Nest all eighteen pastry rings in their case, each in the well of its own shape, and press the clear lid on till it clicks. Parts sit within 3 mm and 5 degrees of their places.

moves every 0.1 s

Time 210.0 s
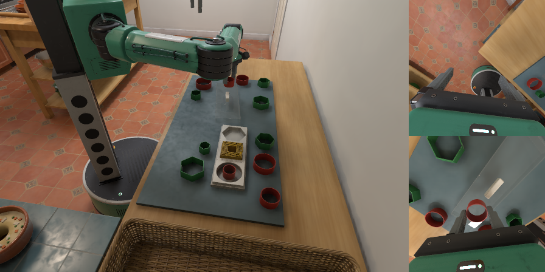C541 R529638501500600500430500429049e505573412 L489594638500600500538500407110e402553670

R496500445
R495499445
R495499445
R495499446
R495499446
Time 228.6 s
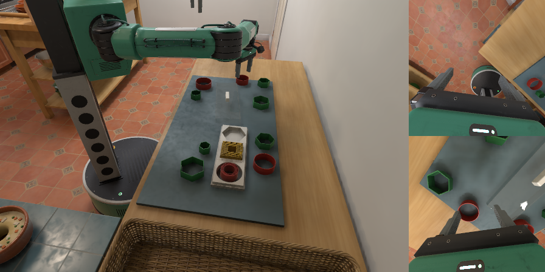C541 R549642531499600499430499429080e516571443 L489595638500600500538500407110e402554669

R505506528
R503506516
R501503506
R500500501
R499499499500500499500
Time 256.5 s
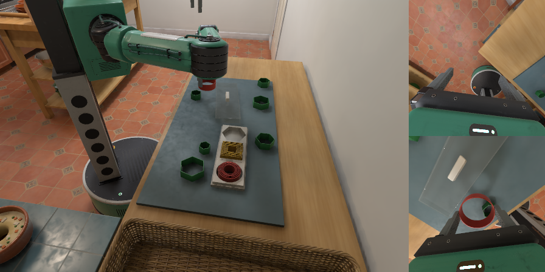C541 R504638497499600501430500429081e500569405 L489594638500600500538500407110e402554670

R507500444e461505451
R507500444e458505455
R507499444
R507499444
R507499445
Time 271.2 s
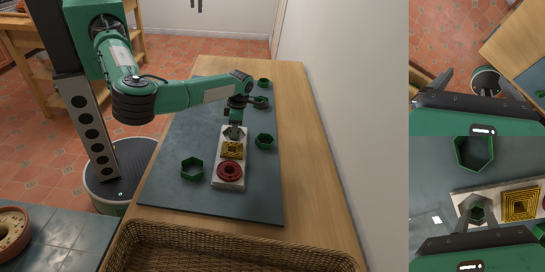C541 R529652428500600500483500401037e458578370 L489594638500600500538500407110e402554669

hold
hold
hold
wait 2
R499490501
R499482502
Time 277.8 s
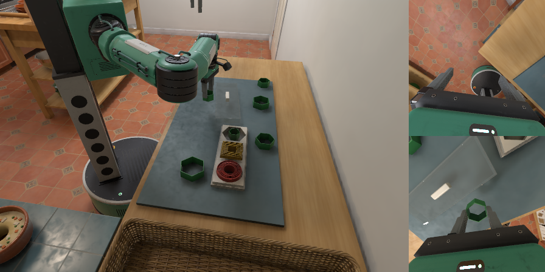C541 R505638473500600500455500411045e482572385 L489594638500600500538500407110e402554670

R523500454499491500500
R523500453499491500500
R523499454500492500500
R524499454500492499500
R523499455499491499500
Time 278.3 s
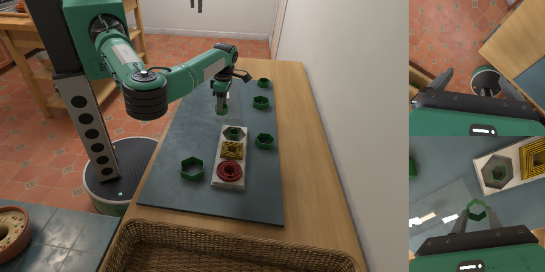C541 R518638447500600501471501404045e464576373 L489594638500600500538500407110e402554670

R523500455499491500500
R521505459499492500500
R517509465500493500500
R512509476500495499500
R507506485
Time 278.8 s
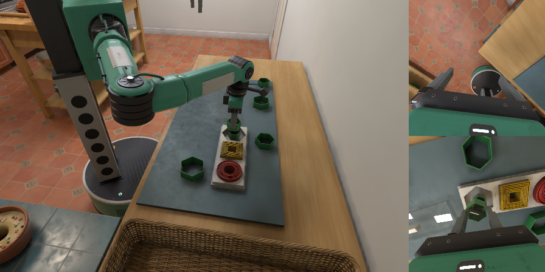C541 R528642429500600501483501402045e457577370 L489594638500600500538500407110e402554670

R503503493499499500500
R501501497
hold
hold
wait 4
R498498500501499499500
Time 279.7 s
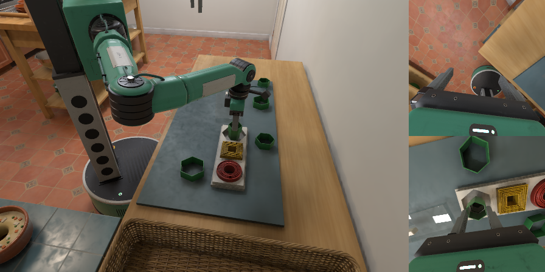C541 R529643428500600500483500401045e457578370 L489594638500600500538500407110e402554669

R497499500
R497502500
R499504500
R500505501
R499505501
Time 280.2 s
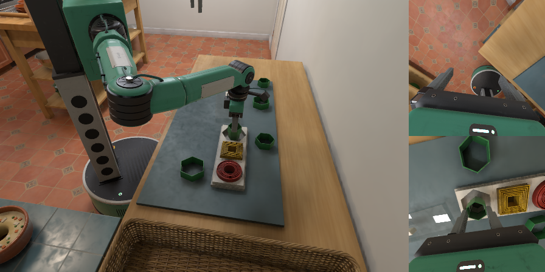C541 R529645428500600501484501401045e456578369 L489594638500600500538500407110e402554669

R498504500
R498504500
R499504500
R500504500
R499504501
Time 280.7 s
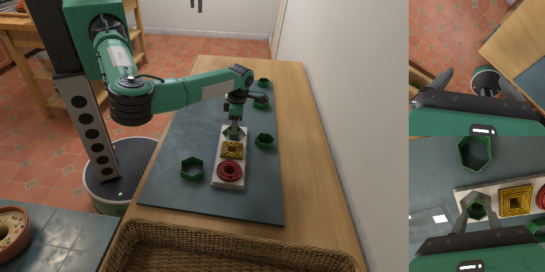C541 R529648428500600501484501401045e456578369 L489594638500600500538500407110e402554670

R499505501
R499505500
R499504500
R499503500
R499502500
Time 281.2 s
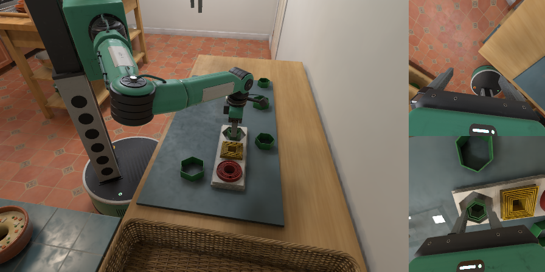C541 R529650428500600501484501401045e457578370 L489594638500600500538500407110e402554670

hold
hold
R499499500500500500523
hold
hold
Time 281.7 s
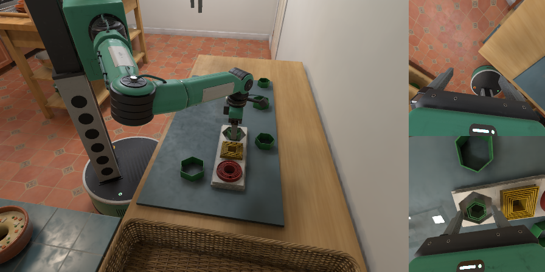C541 R529651428501600501484501401068e457578370 L489594638500600500538500407110e402554670

hold
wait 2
R499492501
R499484502
R502480508
R507480517
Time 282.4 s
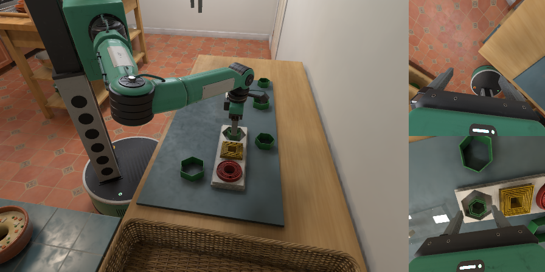C541 R529645429501600501484501401068e458577370 L489594638500600500538500407110e402554670

R513485529500499500500
R519490540e539492520 Le502500499
R522495547500498500500
R523497550
R522500551500498500500
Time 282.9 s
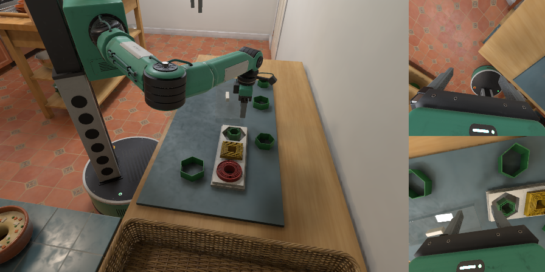C541 R540641451500600501486501401068e478574381 L489594638500600500538500407110e402554669

R523499550
R523498551500498500500e541491540
R523499551e538491542
R523499551500498499500e536495545
R523499551e533497547
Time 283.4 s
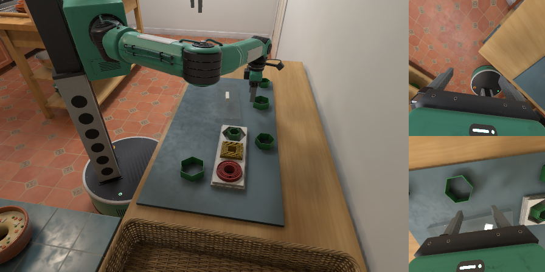C541 R553641478500600500490500401068e499570403 L489594638500600500538500407110e402554669

R523499551e530498549
R523499551500498500500
R523499550
R524499550501498499500
R523499549501498499500
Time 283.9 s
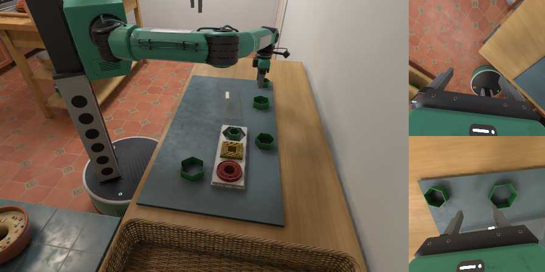C541 R566641506499600500492500400068e513570431 L489594638500600500538500407110e402554670

R523499549500498499500
R521502545
R517504538500499499500
R512505526
R507505514
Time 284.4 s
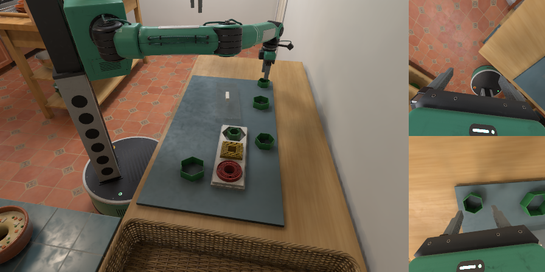C541 R576643529499600500495500400068e518573457 L489595638500600500538500407110e402554670

R503503505
hold
hold
hold
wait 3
R500499498
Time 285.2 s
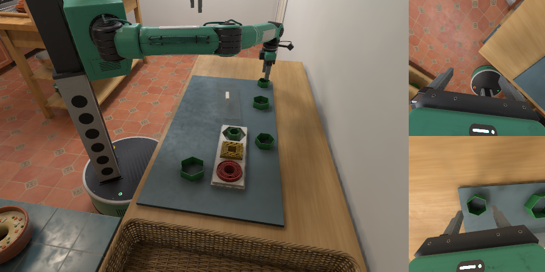C541 R577644531500600500495500400068e518574459 L489594638500600500538500407110e402554670

hold
hold
hold
R498505499
R498512499500501500500
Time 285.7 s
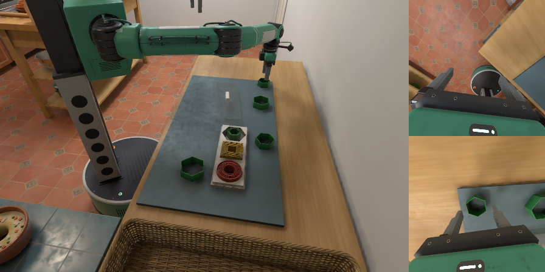C541 R577646530500600500495500400068e518575459 L489594638500600500538500407110e402554670

R499516499
R499516500
R499512500
R499509499
hold
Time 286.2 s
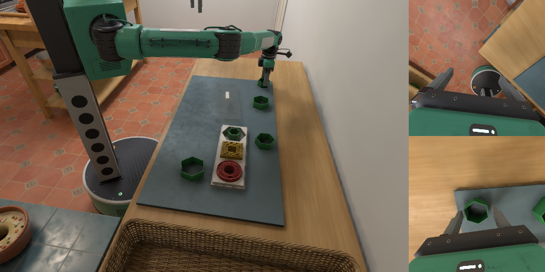C541 R577653530500600500494500400068e518579460 L489594638500600500538500407110e402554670

hold
hold
R499499499
R499499499500500500480
hold
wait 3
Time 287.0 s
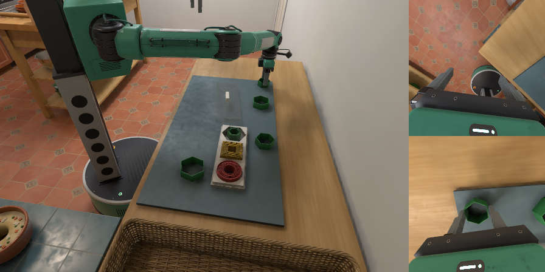C541 R578653530500600500494500400053e518579460 L489594638500600500538500407110e402554670

hold
hold
hold
R499493500500500500493
R499485500500500500504e501492505
R499476500
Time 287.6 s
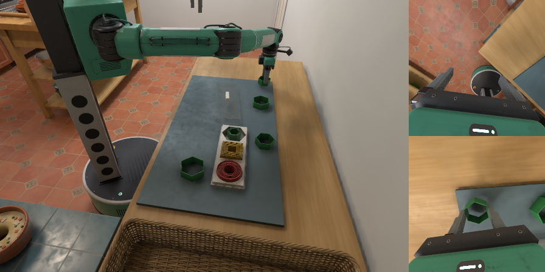C541 R578649531500600500494500400053e518577460 L489594638500600500538500407110e402554670

R498472498
R496474491
R492479483
R486486471500501500500
R481493460
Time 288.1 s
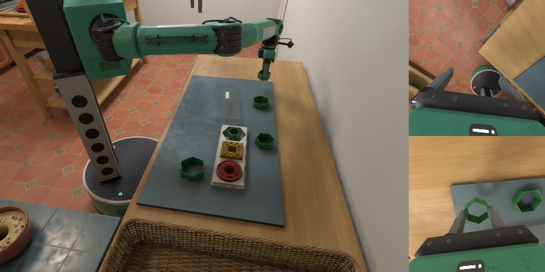C541 R573638521501600500493500400053e517570450 L489595638500600500538500407110e402554670

R478497453501501501500
R475499450500502501500
R475500449500502501500e484498450
R475500449e481496452
R475500448500502501500
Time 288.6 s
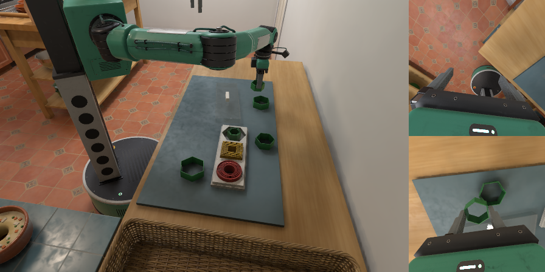C541 R560638494500600501491501400053e509568421 L489595638500600500538500407110e402554670

R475499448
R475499449500502501500
R475499449
R475499449499501500500
R475499450499502500500
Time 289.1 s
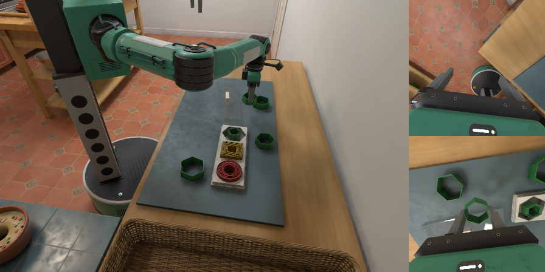C541 R547638466500600500487500401053e493570395 L489594638500600500538500407110e402554670

R475499449
R474499449500501501500
R475499450500502501500
R475500451
R477505455
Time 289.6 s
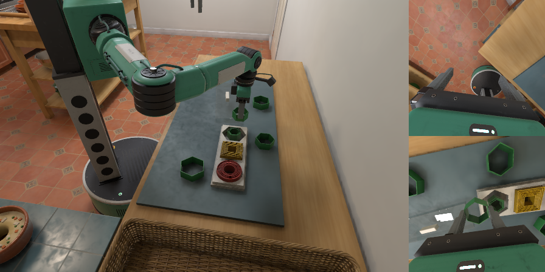C541 R534639439500600501485501401053e469575376 L489594638500600500538500407110e402554669

R481509462499501500500
R486509473
R491507484500501500500
R495503492
R497501496
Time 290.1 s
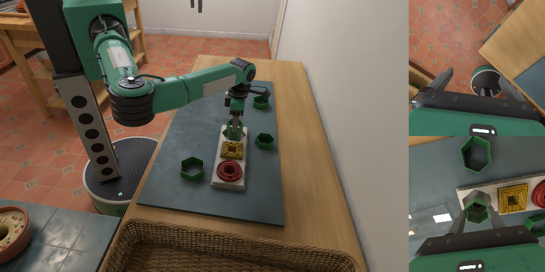C541 R529643428500600500484500401053e457578370 L489594638500600500538500407110e402554669

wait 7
R499498501
hold
R499499501
hold
hold
hold
hold
hold
R498500500
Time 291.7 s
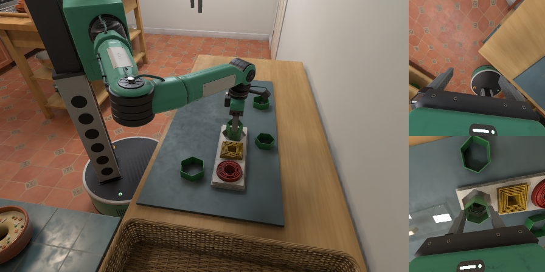C541 R529643428500600500483500401053e457578370 L489594638500600500538500407110e402554669

R499502499
R499504499501499500500
R499504500
R499504500500500500500
R499505500
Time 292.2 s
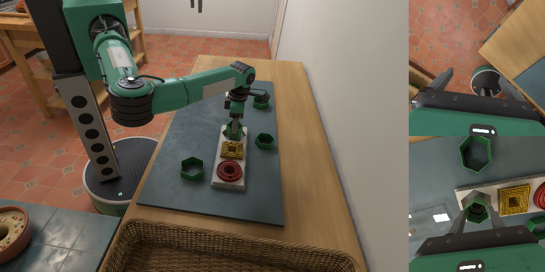C541 R529645428499600501484501401053e457578369 L489594638500600500538500407110e402554669

R499505500
R499504500
R499504500
R499504500
R499504501
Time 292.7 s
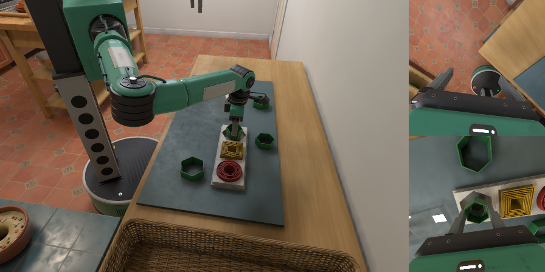C541 R529648428499600501484501401053e457578370 L489594638500600500538500407110e402554669

R499505501
R499505500
R499504500
R499504500
R499504500
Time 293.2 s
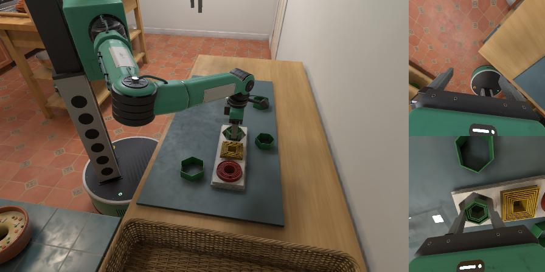C541 R529651428499600501484501401053e458578370 L489594638500600500538500407110e402554669

R499502500
hold
hold
R499500501500500500523
hold
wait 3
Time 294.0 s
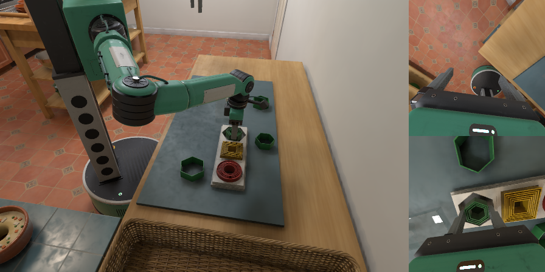C541 R529652428499600501484501401065e458578370 L489594638500600500538500407110e402554669

hold
hold
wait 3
R499491500
R501482499
R508479497
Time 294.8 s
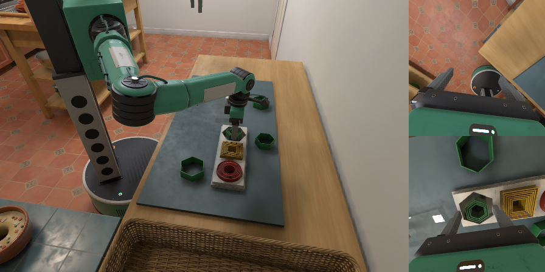C541 R529649428499600501484501401076e458578370 L489594638500600500538500407110e402554669

R518480494
R532482490
R543485486499499499500
R545494485e529493515
R541501485e529491516 Le501498499
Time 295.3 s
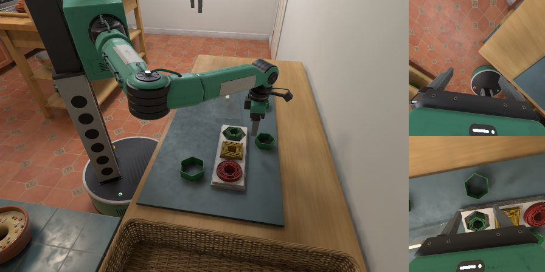C541 R548641422500600501485501401076e468576375 L489594638500600500538500407110e402554669

R530505489
R519505493
R507504497
hold
hold
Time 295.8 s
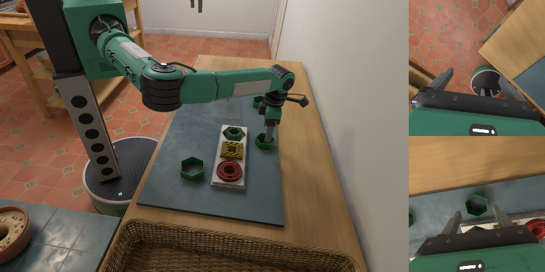C541 R558644418500600500485500401076e474574379 L489594638500600500538500407110e402553669

hold
hold
R499505501
R498512502499501500500
R498516501
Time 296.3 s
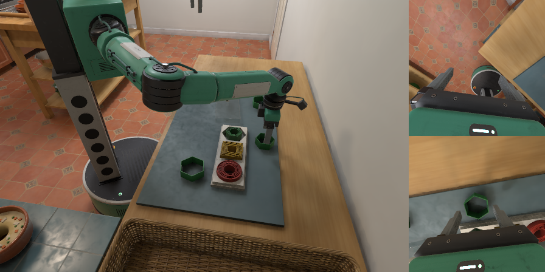C541 R557648419500600500484500401076e474575379 L489594638500600500538500407110e402553669

R499515501500501500500
R499512501
R499509501
hold
hold
